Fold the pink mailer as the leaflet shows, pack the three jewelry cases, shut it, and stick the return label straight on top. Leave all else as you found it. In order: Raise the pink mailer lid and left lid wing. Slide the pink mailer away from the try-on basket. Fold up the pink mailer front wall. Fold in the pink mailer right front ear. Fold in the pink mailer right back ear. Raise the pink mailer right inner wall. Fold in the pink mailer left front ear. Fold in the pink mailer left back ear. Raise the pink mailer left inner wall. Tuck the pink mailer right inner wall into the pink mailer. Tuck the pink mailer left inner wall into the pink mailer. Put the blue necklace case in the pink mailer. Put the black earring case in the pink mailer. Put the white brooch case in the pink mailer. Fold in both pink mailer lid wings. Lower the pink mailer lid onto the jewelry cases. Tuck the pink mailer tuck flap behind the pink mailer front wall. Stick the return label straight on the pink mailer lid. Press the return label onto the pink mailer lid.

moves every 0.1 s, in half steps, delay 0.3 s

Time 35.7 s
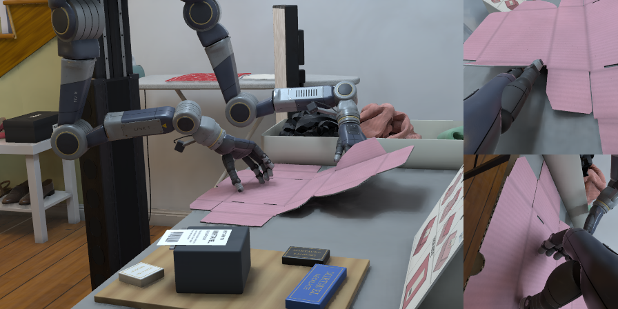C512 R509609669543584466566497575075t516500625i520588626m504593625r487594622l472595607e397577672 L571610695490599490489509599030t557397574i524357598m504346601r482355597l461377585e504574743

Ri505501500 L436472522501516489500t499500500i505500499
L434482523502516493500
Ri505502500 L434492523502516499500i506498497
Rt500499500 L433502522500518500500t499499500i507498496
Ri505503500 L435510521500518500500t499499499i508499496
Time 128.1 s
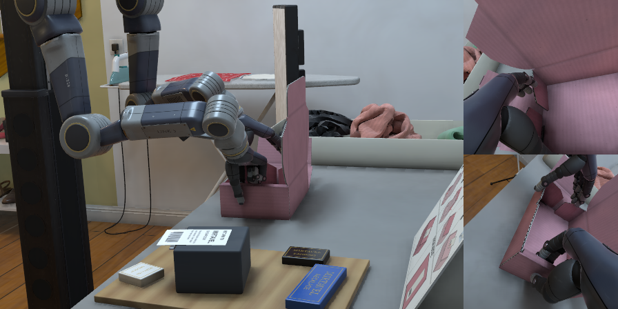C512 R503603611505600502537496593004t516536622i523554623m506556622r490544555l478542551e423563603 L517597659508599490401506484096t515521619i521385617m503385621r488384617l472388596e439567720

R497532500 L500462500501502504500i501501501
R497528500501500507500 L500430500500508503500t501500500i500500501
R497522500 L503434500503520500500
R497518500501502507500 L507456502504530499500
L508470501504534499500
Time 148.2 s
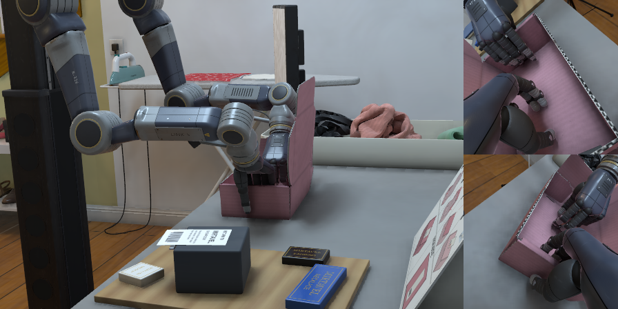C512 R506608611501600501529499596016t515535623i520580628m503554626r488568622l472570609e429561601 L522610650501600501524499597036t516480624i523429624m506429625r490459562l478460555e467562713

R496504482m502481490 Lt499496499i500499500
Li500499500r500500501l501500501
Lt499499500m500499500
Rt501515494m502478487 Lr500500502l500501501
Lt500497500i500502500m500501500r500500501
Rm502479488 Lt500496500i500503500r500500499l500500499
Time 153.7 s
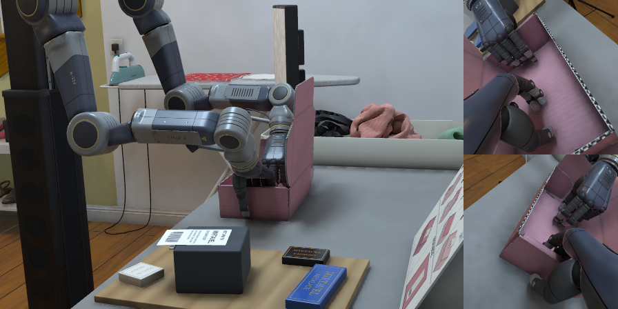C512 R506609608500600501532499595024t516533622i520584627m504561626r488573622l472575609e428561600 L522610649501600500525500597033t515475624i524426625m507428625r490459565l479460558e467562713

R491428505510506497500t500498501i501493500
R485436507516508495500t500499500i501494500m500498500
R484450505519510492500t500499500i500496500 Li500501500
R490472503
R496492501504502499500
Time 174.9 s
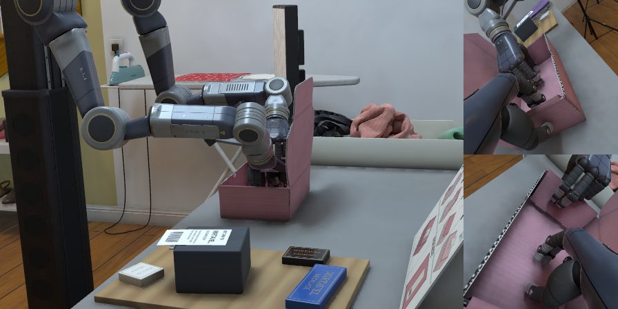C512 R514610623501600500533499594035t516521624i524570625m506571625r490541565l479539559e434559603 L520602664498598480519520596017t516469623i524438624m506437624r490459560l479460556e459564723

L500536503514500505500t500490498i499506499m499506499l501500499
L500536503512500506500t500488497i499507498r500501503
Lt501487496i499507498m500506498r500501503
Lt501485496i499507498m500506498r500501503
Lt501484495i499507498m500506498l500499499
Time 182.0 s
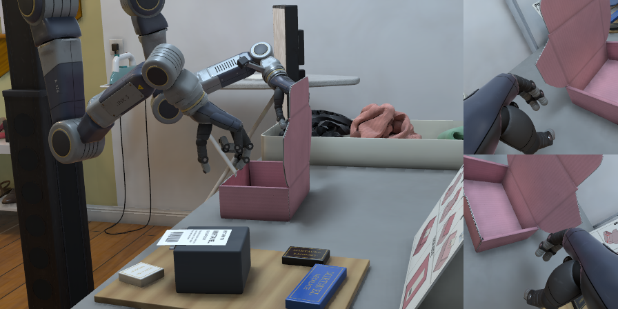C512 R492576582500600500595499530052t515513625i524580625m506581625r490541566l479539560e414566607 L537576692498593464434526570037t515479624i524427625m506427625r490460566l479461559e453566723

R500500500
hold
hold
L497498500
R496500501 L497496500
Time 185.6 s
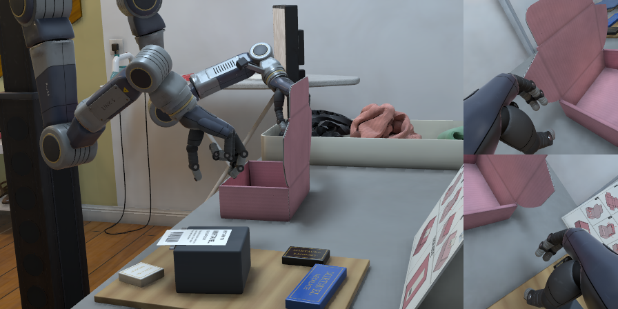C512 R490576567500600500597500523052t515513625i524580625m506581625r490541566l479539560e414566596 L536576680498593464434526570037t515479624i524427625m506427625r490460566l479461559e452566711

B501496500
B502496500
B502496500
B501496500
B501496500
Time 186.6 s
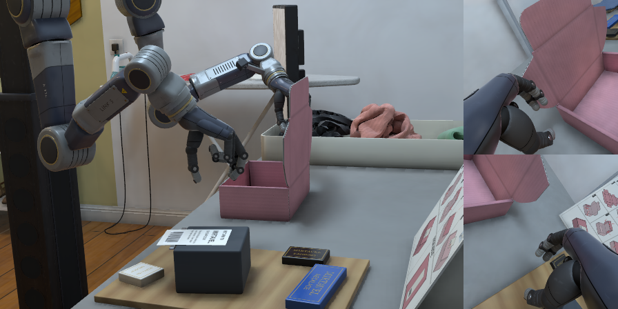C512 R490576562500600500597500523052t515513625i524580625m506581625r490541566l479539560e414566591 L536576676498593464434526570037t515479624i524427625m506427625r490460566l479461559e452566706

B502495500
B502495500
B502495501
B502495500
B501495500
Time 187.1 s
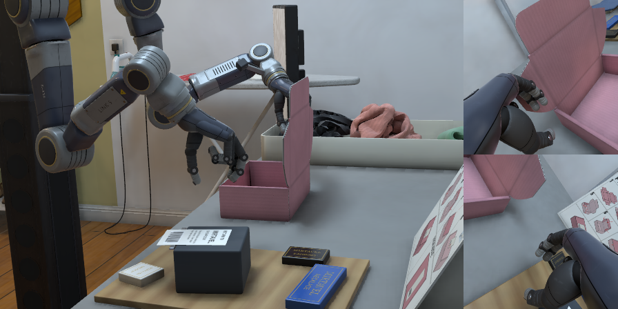C512 R490576559500600500597500523052t515513625i524580625m506581625r490541566l479539560e413566588 L536576672498593464434526570037t515479624i524427625m506427625r490460566l479461559e452566703

B501495500
B502495500
B502495500
B502495500
B501496500
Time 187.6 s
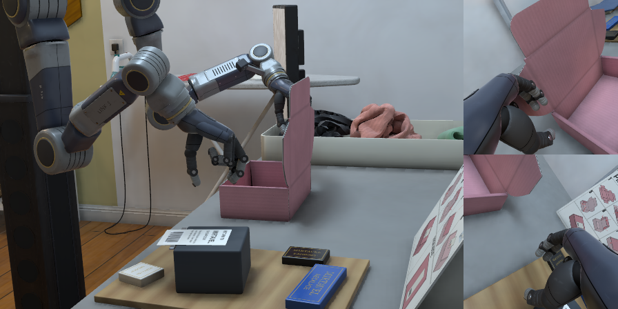C512 R490576557500600500597500524052t515513625i524580625m506581625r490541566l479539560e413566586 L536576670498593464434526570037t515479624i524427625m506427625r490460566l479461559e452566701

B501496500
B501496500
B501496500
B501497500
B501497500
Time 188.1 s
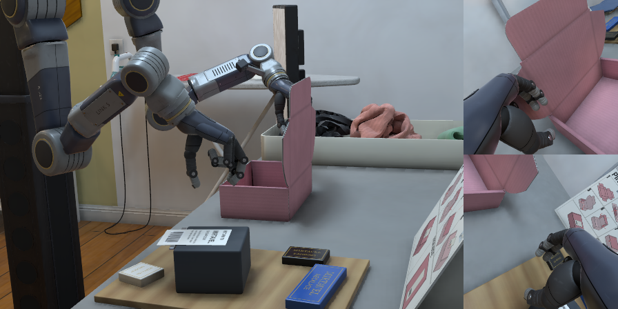C512 R490576554500600500597500524052t515513625i524580625m506581625r490541566l479539560e413566583 L536576667498593464434526570037t515479624i524427625m506427625r490460566l479461559e452566698

B501497500
hold
B501498500
hold
B501498500
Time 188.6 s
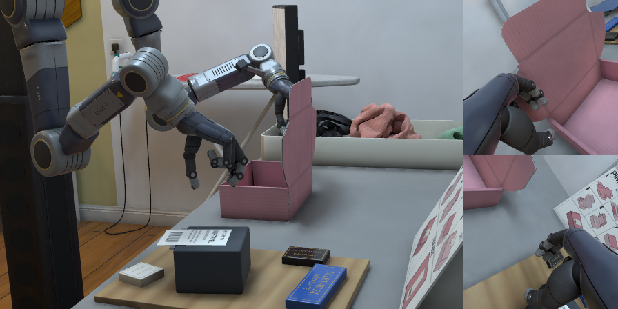C512 R490576552500600500597500524052t515513625i524580625m506581625r490541566l479539560e413566581 L535576665498593464434526570037t515479624i524427625m506427625r490460566l479461559e452566696

hold
hold
hold
hold
R525502470500512500500t500492500i500508500m500507500
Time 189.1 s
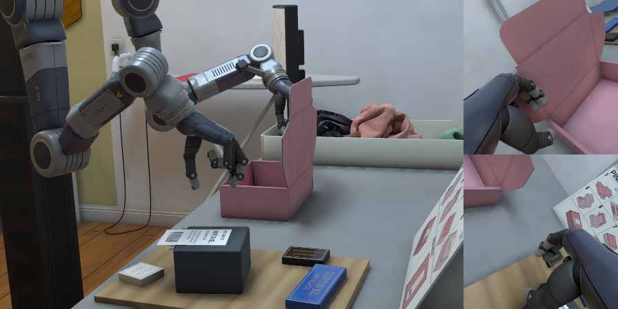C512 R490576551500600500597500524052t515513625i524580625m506581625r490541566l479539560e413566580 L536576664498593464434526570037t515479624i524427625m506427625r490460566l479461559e452566695

R552506439500524500500t500489500i500511500m500510500
R560508428500528500500
R560510428500530500500
R561508429499530498500
R560506430499530498500
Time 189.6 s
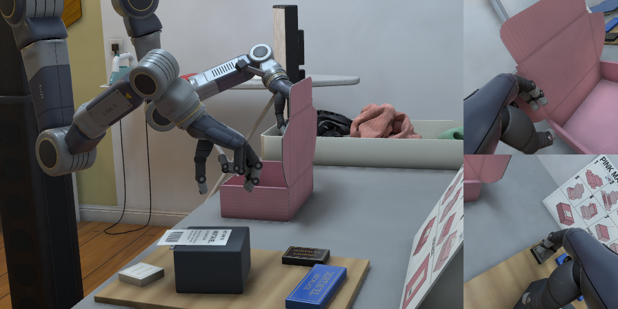C512 R497577543500600501599500512068t515505625i524589625m506589626r490541566l479539560e417564577 L535576665498593464434526570037t515479624i524427625m506427625r490460566l479461559e452566695

R559506429499530498500
R560506428497528500500
R561508429497528500500
R561508429499530498500
R558516432499530498500
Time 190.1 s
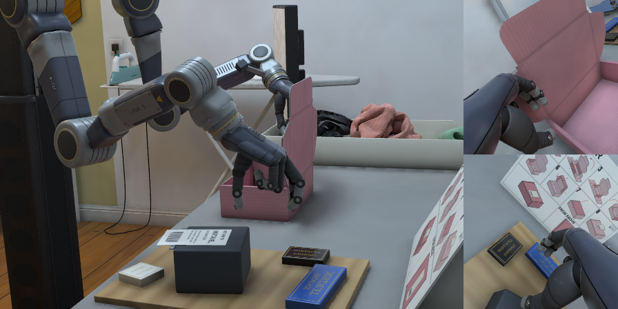C512 R516580522500600501598501483073t515502625i524591625m506591625r490541566l479539560e432557565 L535576665498593464434526570037t515479624i524427625m506427625r490460566l479461559e452566695

R553526438499526498500
R535552457499518498500
R517570479499510498500
R505552493
hold
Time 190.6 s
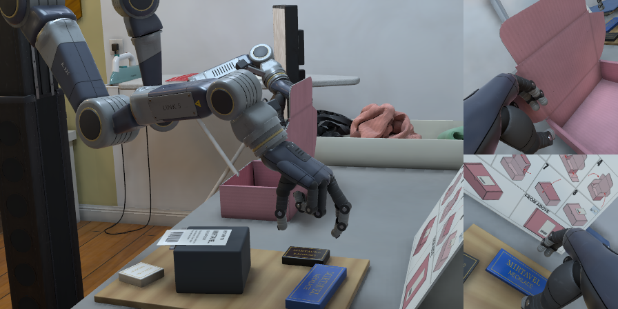C512 R531587505500600501592501460073t515502625i524591625m506591625r490541566l479539560e443547558 L536576664498593464434526570037t515479624i524427625m506427625r490460566l479461559e452566695

hold
R497498502
R497502502
R497518500
R497534500
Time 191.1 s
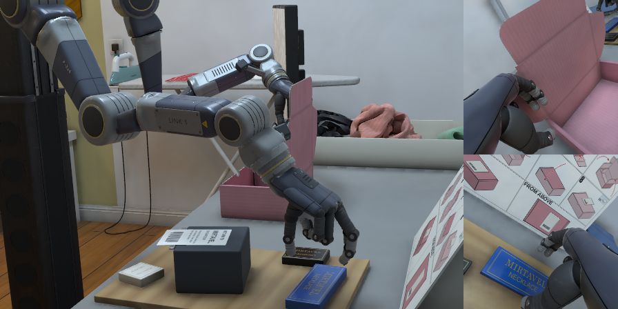C512 R531594504500600501591500459073t515502625i524591625m506591625r490541566l479539560e444546558 L535576665498593464434526570037t515479624i524427625m506427625r490460566l479461559e452566695

R497540500
R498538501
R498528501
R498518501
R498514501
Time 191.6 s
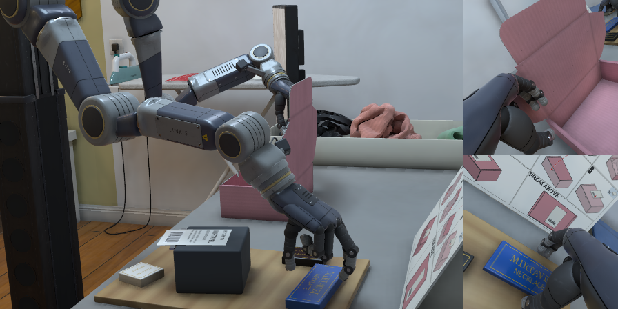C512 R531603504500600501591500459073t515502625i524591625m506591625r490541566l479539560e444546558 L535576664498593464434526570037t515479624i524427625m506427625r490460566l479461559e452566695

R498512501
R498506501
hold
hold
hold
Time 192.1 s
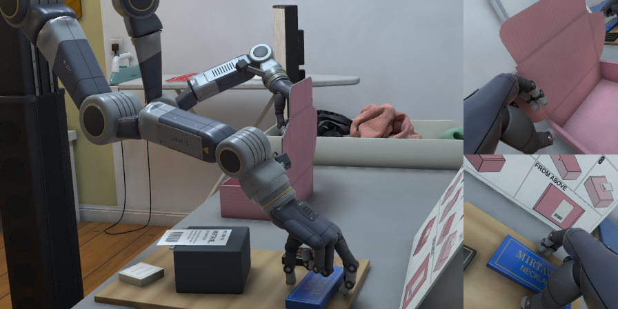C512 R531607504500600501591500459073t515502625i524591625m506591625r490541566l479539560e444546558 L535576665498593464434526570037t515479624i524427625m506427625r490460566l479461559e452566695

hold
R497498500
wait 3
Rt500507500i500492500m500492500
Rt500511500i500488500m500488500
Rt500510500i500488500m500488500
Rt500510500i500488500m500488500
Rt500499500i500499500m500498500
Rt500507500i500498500m500498499l500500499
Rt501516498i499495499m500495498r500500497l500500497
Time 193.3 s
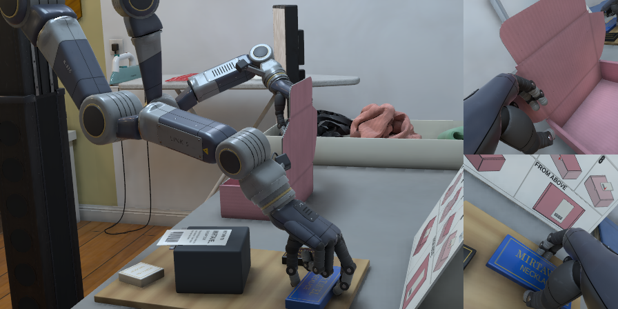C512 R531607504500600501591500459052t515511625i524579625m506579626r490541566l479539560e444546558 L535576665498593464434526570037t515479624i524427625m506427625r490460566l479461559e452566695

Rt502523496i499491498m499491497
Rr500500497l501500497
Rt501523496i499487498m499487497r500500497l501501498
Rt501522496m500487497l501501498
Rr500500497l500500498
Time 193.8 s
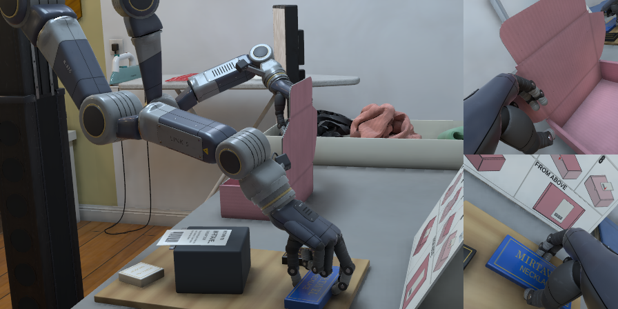C512 R531607504500600501591500459050t515513624i524578625m506578625r490541563l479539557e444546558 L536576664498593464434526570037t515479624i524427625m506427625r490460566l479461559e452566695

hold
R497492500r500501497l500500498
R497486500
R497462502
R497424502r499501498l500501498
R497398505
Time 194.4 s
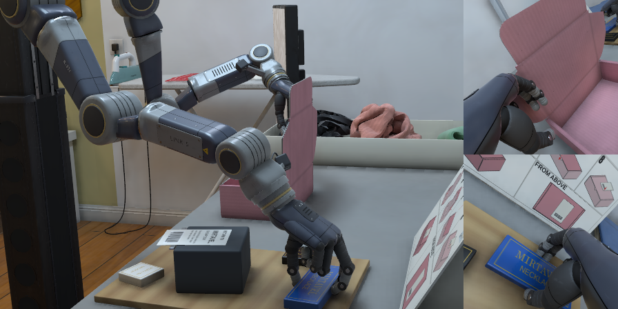C512 R531606504500600501591500459049t515513624i524577625m506577625r490541559l479540553e444546558 L536576664498593464434526570037t515479624i524427625m506427625r490460566l479461559e452566695

R494394512
R486412534
R474440564
R467468587498498501500
R461486596
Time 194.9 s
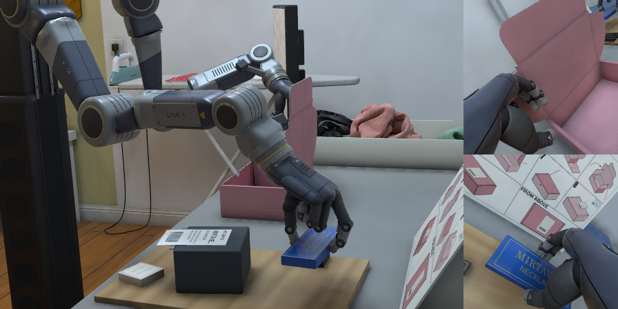C512 R530584505501600500591499458049t515513624i524577625m506577625r490542556l478541551e443548559 L535576664498593464434526570037t515479624i524427625m506427625r490460566l479461559e452566695

R461496599501496502500
R461500599
R461500599
R461500599501498502500
R459500600501496502500
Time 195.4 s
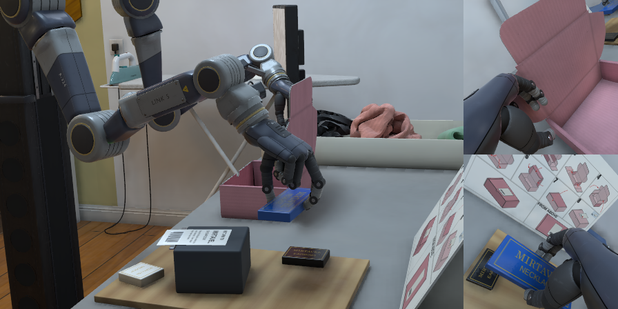C512 R522578526501600499592499460049t515513624i524577625m506577625r490542556l478541551e434557569 L535576665498593464434526570037t515479624i524427625m506427625r490460566l479461559e452566695

R459500600
R460500598
R460500598501498502500
R461500599500496500500
R462500598
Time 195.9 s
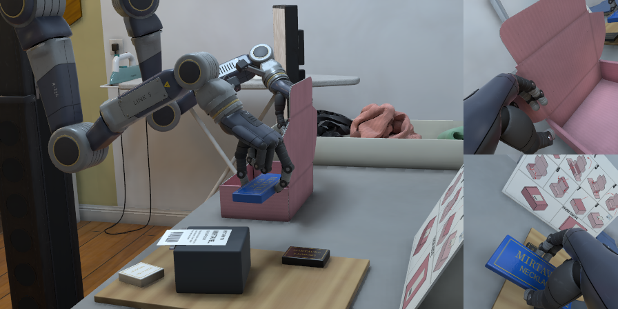C512 R510578556500600499592500462049t515513624i524577625m506577625r490542556l478541551e419565583 L535576665498593464434526570037t515479624i524427625m506427625r490460566l479461559e452566695

R468500599501498502500
R481500602501496502500
R498502601
R516502599
R529502599500498500500
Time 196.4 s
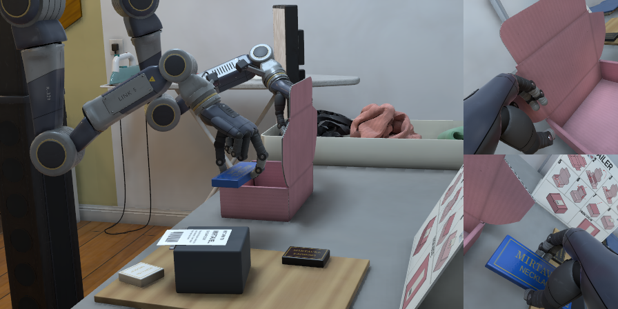C512 R501578583500600499593500464049t515513624i524577625m506577625r490542556l478541551e409567587 L535576665498593464434526570037t515479624i524427625m506427625r490460566l479461559e452566695

R534504598501496502500
R537504596
R536504594502498499500
R536508594
R534516592502498499500
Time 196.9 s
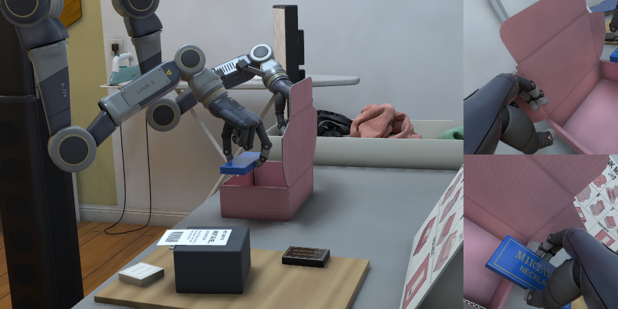C512 R507579607500600499594500466049t515513624i524577625m506577625r490542556l478541551e419565588 L536576665498593464434526570037t515479624i524427625m506427625r490460566l479461559e452566695

R528538577
R517568550500498500500
R509590524t500523496m500489497r500501500l500501500
R502600506
R496584498
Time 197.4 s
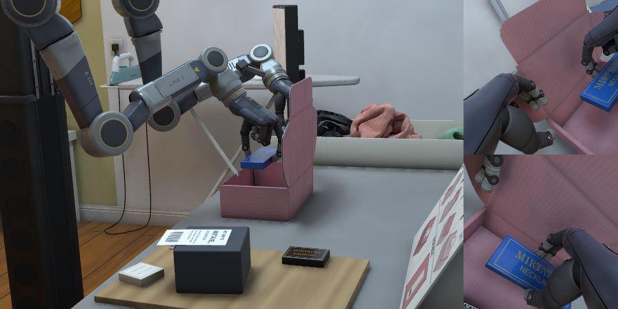C512 R517587634500600500594500467049t515513624i524577625m506577625r490542556l478541551e434560594 L536576665498593464434526570037t515479624i524427625m506427625r490460566l479461559e452566695

R495550497
R498524497
R498518497
R498512497
hold
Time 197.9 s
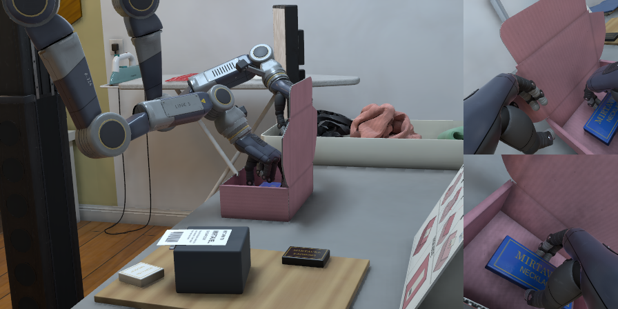C512 R518606636500600500595500468049t514513624i524577625m507577625r490543556l478542551e432561594 L536576665498593464434526570037t515479624i524427625m506427625r490460566l479461559e452566695

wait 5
Rt502523496
R498500497
hold
R499498498
hold
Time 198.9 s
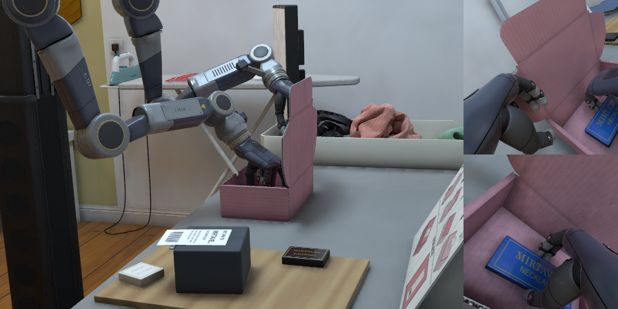C512 R518609635500600500595500468049t514513624i524577625m507577625r490543556l478542551e431562594 L536576665498593464434526570037t515479624i524427625m506427625r490460566l479461559e452566695

Rt502516498i499492499m499492498
Rt500505500i500498500m500498500
R497498500t500499500i500501500m500501500
Rt500498500i500502500m500502500
Rt500497500i500503500m500503500
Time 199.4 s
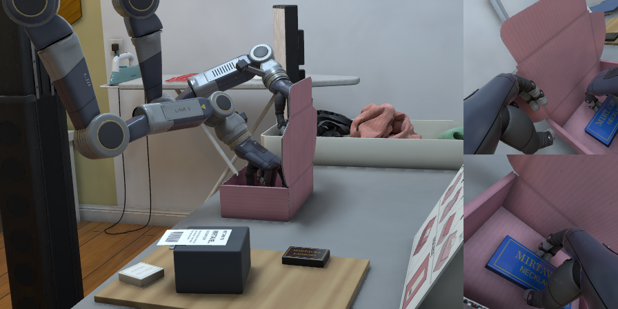C512 R518609635500600500595500468050t515512624i524577625m506577625r490543556l478542551e431562594 L536576665498593464434526570037t515479624i524427625m506427625r490460566l479461559e452566695

Rt500496500i500505500m500505500
Rt500495500i500507500m500507500r500498504l500500503
Rt500498500m500506500r500499504l501498505
Rr500499507l501497506
Rr500499505l500499503
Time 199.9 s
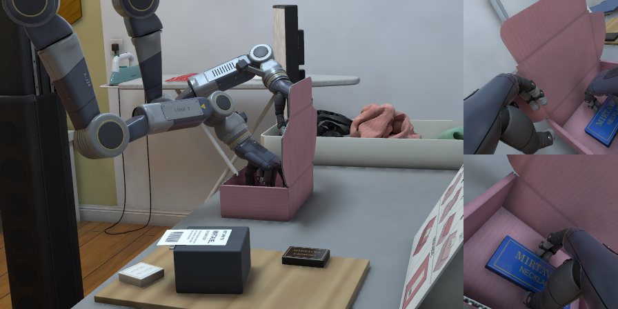C512 R518609635500600500595500468060t515508624i524582625m507582625r490543556l478542551e431562594 L536576665498593464434526570037t515479624i524427625m506427625r490460566l479461559e452566695

Ri500501500r500499505l500500502
Rr500500502l500500502
Rr500500502
hold
hold
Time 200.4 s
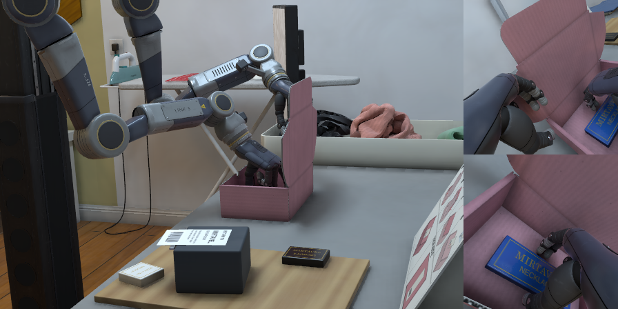C512 R518609635500600500595500468066t515506624i524587625m507587625r490540565l478540558e431562594 L536576665498593464434526570037t515479624i524427625m506427625r490460566l479461559e452566695

R497458500t500495500i500505500m500505500
R498416497t500487500i500514500m500514500l501499501e513494495
R496402488t500486500i500514500m500514500e514494492
R489412476e507498492
R477432452e486506485
R469454428
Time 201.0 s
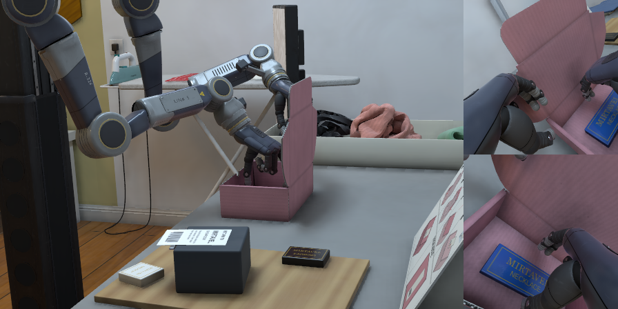C512 R518597635500600500595500468085t515497625i524598626m507597626r490540566l479539560e432561593 L536576665498593464434526570037t515479624i524427625m506427625r490460566l479461559e452566695

R463472414
R462484410500502500500
R462490410
R464488412
R464488412
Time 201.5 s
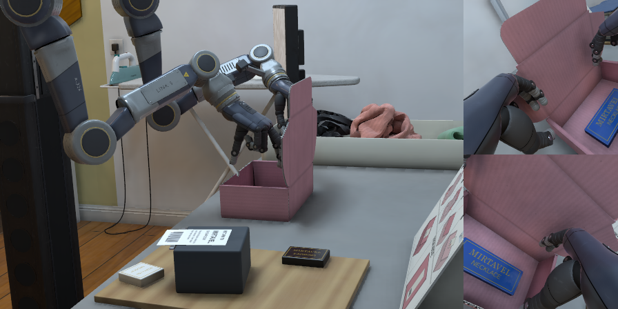C512 R510583615500600500594500467096t515491624i524602625m507602625r490540566l479539560e422564588 L536576665498593464434526570037t515479624i524427625m506427625r490460566l479461559e452566695

R467488409
R476490407
R490494406500502500500
R511496407
R531500410
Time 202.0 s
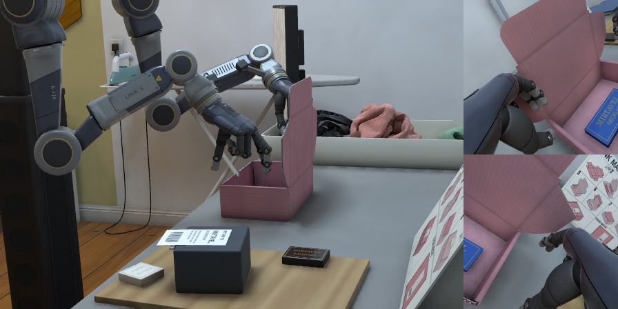C512 R502580591500600500594500467096t515491624i524602625m507602625r490540566l479539560e409567587 L535576665498593464434526570037t515479624i524427625m506427625r490460566l479461559e452566695

R545502414
R550502418
R551502419499502498500
R551502419
R550502421499502498500
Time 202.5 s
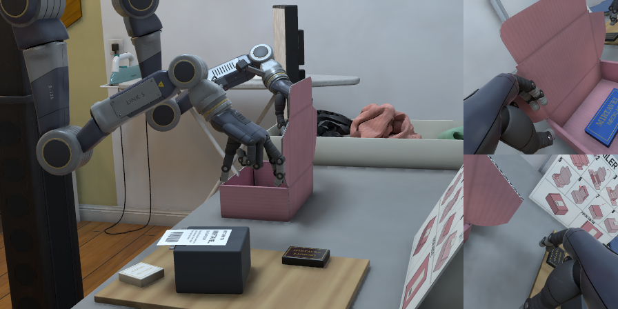C512 R509580569500600500594500466096t515491624i524602625m507602625r490540566l479539560e414566585 L536576665498593464434526570037t515479624i524427625m506427625r490460566l479461559e452566695

R550504421
R550510421
R546522426500502500500
R532550450
R513570475
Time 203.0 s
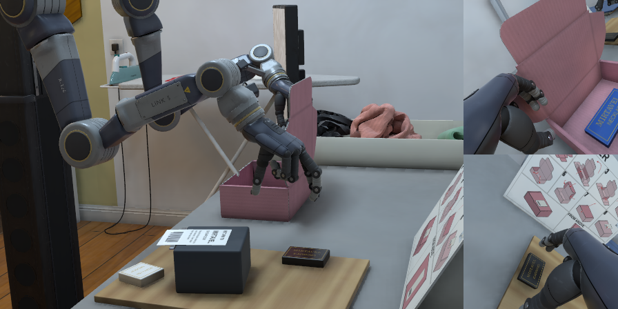C512 R524582547500600500594500465096t515491624i524602625m507602625r490540566l479539560e429561577 L536576665498593464434526570037t515479624i524427625m506427625r490460566l479461559e452566695

R502552493
hold
hold
R497500502499500498500
hold
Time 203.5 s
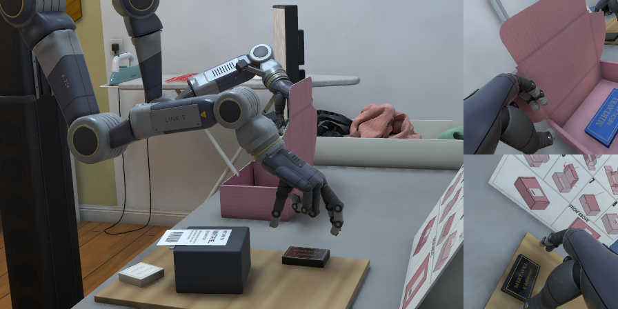C512 R530594537499600500594501465096t515491624i524602625m507602625r490540566l479539560e434558572 L535576665498593464434526570037t515479624i524427625m506427625r490460566l479461559e452566695

hold
R500516500
R500534500500498500500
R499542498500496500500
R499540498
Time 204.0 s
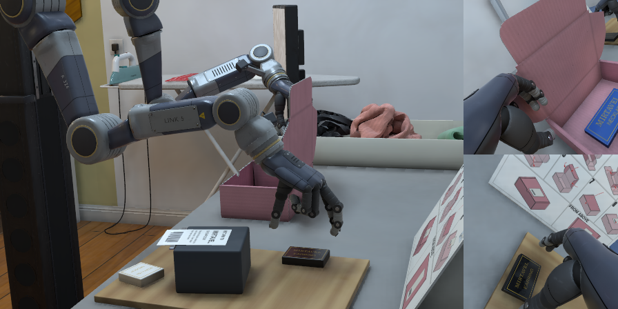C512 R530594537500600500594500465096t515491624i524602625m507602625r490540566l479539560e434558573 L535576665498593464434526570037t515479624i524427625m506427625r490460566l479461559e452566695

R497530500
R498520501
R498514501
R497512500
R497508500
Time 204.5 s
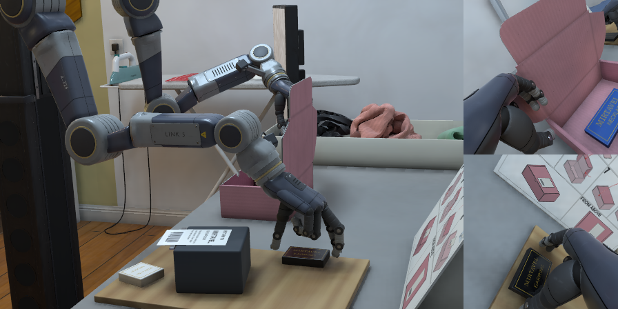C512 R530605537500600500594500466096t515491624i524602625m507602625r490540566l479539560e433559573 L536576665498593464434526570037t515479624i524427625m506427625r490460566l479461559e452566695

hold
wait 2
Rt500509500i500492500m500492500
Rt500513500i500488500m500488500
Rt500512500i500490500m500488500
Rt500511500i500490500m500488500
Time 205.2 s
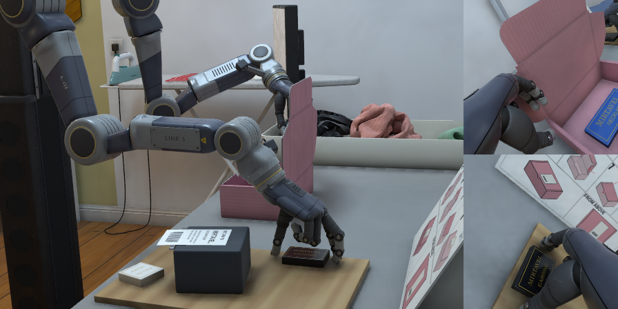C512 R530607537500600500594500466095t515492624i524602626m507602625r490540566l479539560e433559573 L536576665498593464434526570037t515479624i524427625m506427625r490460566l479461559e452566695

Rt500504500i500499500m500499500
Rt501513500i499496500m500497499r500500497l500501498
Rt501522499i499493500m499493499l501500497
Rt501523499i499490500m499490499r500500497l501500497
Rt501523498i500487500m500487499r500500497l501500497
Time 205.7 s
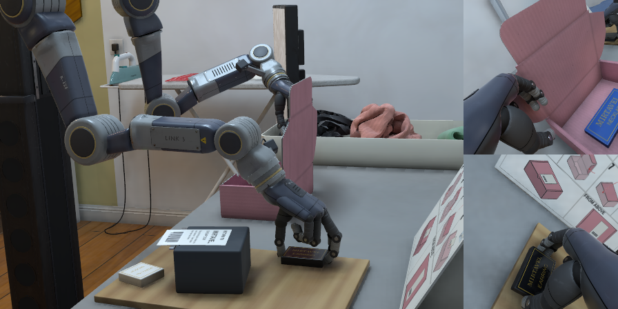C512 R530607537500600500594500466072t515503624i524590626m507590626r490540566l479539560e433559573 L536576665498593464434526570037t515479624i524427625m506427625r490460566l479461559e452566695

Rr500500497
Rr500500497l500500498
Rt501523498i499488500r500500497l500500498
hold
R498494501r500501497l500501498
